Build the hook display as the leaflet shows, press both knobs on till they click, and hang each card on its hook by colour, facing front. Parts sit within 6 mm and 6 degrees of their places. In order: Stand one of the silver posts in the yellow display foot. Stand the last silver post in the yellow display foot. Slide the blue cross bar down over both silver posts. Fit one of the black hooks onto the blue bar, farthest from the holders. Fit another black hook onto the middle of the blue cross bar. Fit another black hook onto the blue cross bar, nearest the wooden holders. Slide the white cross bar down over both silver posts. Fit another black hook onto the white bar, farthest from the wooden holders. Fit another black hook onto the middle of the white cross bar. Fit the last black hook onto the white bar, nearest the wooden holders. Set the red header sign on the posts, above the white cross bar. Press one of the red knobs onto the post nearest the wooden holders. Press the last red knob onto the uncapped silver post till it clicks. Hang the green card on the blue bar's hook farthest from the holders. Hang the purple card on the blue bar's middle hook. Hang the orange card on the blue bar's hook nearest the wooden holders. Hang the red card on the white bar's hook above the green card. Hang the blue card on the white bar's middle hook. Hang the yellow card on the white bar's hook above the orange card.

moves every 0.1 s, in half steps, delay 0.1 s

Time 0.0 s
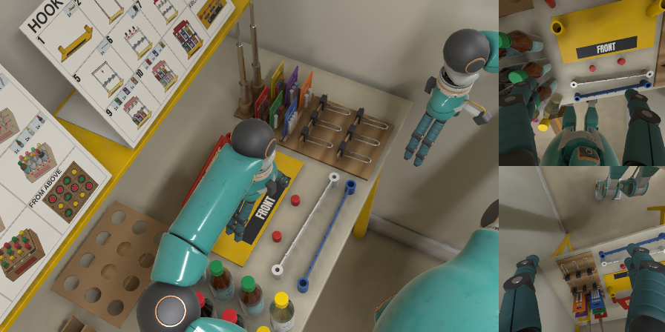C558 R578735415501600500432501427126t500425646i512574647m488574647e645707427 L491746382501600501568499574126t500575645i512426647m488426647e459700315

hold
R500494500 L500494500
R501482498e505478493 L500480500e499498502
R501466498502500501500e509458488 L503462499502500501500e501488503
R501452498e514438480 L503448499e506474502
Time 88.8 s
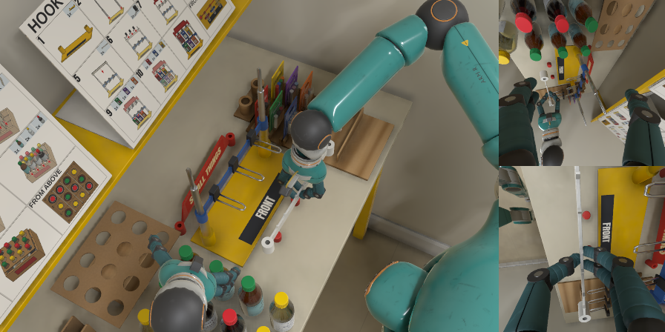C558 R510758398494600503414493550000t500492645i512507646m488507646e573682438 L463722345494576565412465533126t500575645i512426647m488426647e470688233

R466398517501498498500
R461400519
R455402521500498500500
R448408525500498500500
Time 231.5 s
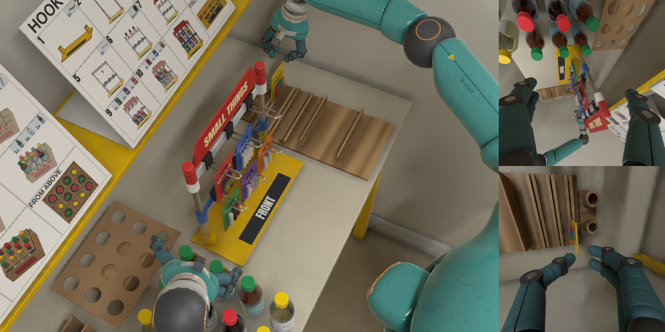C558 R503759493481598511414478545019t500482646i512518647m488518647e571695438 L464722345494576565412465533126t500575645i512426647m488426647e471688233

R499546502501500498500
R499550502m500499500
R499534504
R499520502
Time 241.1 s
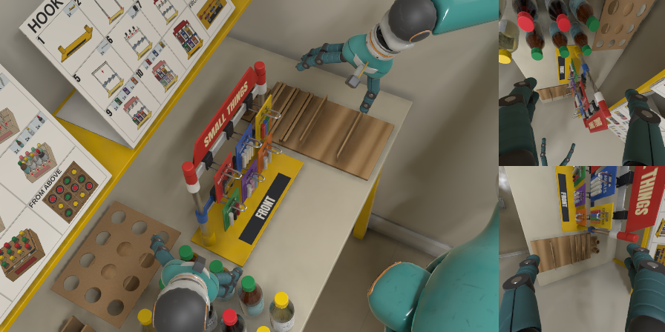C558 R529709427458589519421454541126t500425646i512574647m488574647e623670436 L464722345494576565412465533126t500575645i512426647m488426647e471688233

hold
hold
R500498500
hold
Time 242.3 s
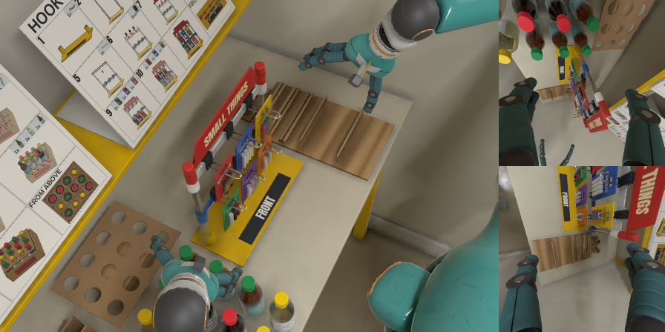C558 R529709427459589519421455541126t500424646i512574647m488574647e624670436 L464722345494576565412465533126t500575645i512426647m488426647e471688233

done
